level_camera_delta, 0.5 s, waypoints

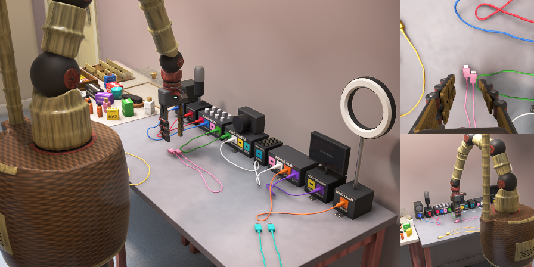R -100 812 1720, 0 100 0, 82 0 58, 50. Base. Camera 1697, 0 43 90, 100 0 0

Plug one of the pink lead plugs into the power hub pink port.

R484526516500500500480 B500500500
